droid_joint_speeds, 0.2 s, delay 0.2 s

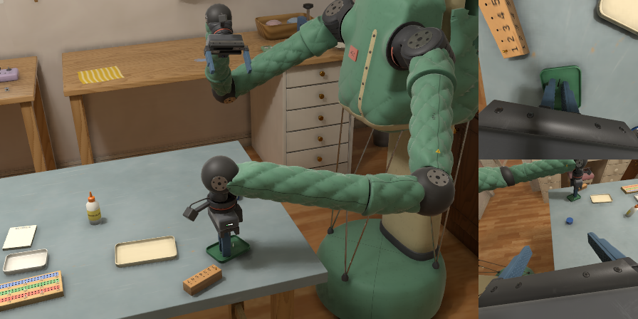R joints 50 29 -29 128 -96 86 -13, 621 -11 287, 13 80 -59, 99 -7 13, 110. L joints 56 53 -47 85 -112 101 19, 848 504 16, 0 0 -100, -6 -100 0, 13. Torso joints 574. Camera 1213 1591 856, -31 -83 -46, -93 37 -4

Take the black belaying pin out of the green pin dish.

[0.00, 0.00, 0.00, 0.00, 0.00, 0.00, 0.00, 0.00, 0.00, -0.01, 0.00, -0.01, 0.00, 0.00, 0.00, 1.00, 0.000]
